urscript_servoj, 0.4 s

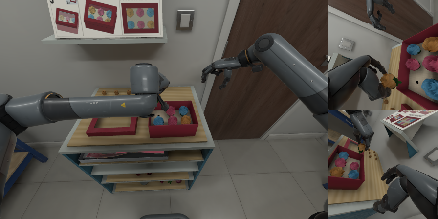R joints 45 68 -22 98 101 -70 -26, 621 -245 201, 9 15 -99, 53 83 17, 66, tips 17 5 123, 27 88 125, 6 88 125, -13 40 66. L joints 74 53 -69 126 34 -80 45, 567 20 188, 40 31 -86, -77 63 -13, 24, tips 17 -18 123, 26 -72 125, 6 -45 64, -14 -43 56. Torso joints 565. Base. Head -2 45. Camera 132 -3 523, 71 -2 -71, -3 -100 0
servoj([0.7859, 1.1821, -0.3817, 1.7099, 1.7674, -1.2288, -0.4490]) # right
rq_move(81) # right
set_thumb([0.017, 0.005, 0.123]) # right
set_index([0.027, 0.088, 0.125]) # right
set_middle([0.006, 0.088, 0.125]) # right
set_ring([-0.013, 0.040, 0.066]) # right
servoj([1.2857, 0.9239, -1.2114, 2.1983, 0.5984, -1.3928, 0.7891]) # left
rq_move(192) # left
set_thumb([0.017, -0.018, 0.123]) # left
set_index([0.026, -0.072, 0.125]) # left
set_middle([0.006, -0.045, 0.064]) # left
set_ring([-0.014, -0.043, 0.056]) # left
set_torso([0.565])
set_base([0.000, 0.000, 0.0000])
set_head([-0.0336, 0.7847])

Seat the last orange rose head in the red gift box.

servoj([0.7813, 1.1832, -0.3801, 1.7113, 1.7686, -1.2267, -0.4512]) # right
set_thumb([0.017, 0.006, 0.123]) # right
set_index([0.027, 0.087, 0.124]) # right
set_middle([0.006, 0.087, 0.125]) # right
servoj([1.2334, 0.8810, -1.2699, 2.1819, 0.5042, -1.3816, 0.8289]) # left
rq_move(232) # left
set_thumb([0.019, -0.030, 0.121]) # left
set_index([0.025, -0.061, 0.122]) # left
set_ring([-0.013, -0.042, 0.056]) # left
set_base([0.000, 0.000, 0.0002])
